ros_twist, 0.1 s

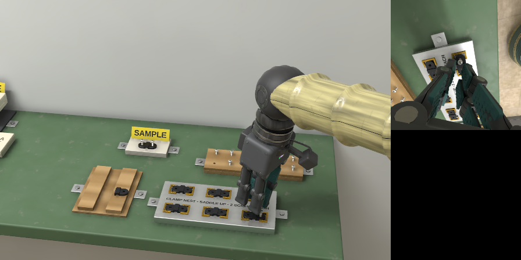R 806 -112 853, 4 17 -98, -97 26 1, 13. Camera -6 -358 1533, 77 34 -54, 41 -91 0

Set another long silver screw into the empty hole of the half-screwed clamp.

twist: {linear: {x: 0.088, y: 0.096, z: 0.039}, angular: {x: 0.01, y: 0.00, z: 0.38}}
gripper: {position: 0.013}
